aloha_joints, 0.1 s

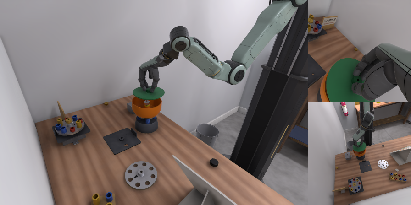R joints -3 29 95 -35 -102 49, 692 -71 1089, 0 -2 -100, 50 -87 2, 16, tips 19 39 148, 31 73 149, 8 75 149, -13 51 67. Torso joints 783. Base. Camera 922 596 1401, -31 -82 -48, -94 34 3
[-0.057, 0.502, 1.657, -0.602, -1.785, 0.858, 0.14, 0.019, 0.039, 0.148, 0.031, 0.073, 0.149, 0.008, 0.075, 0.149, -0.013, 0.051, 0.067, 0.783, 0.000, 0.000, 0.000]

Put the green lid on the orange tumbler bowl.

[-0.042, 0.502, 1.633, -0.596, -1.748, 0.863, 0.01, 0.021, 0.056, 0.142, 0.029, 0.065, 0.147, 0.008, 0.065, 0.146, -0.013, 0.051, 0.068, 0.783, 0.000, 0.000, 0.000]
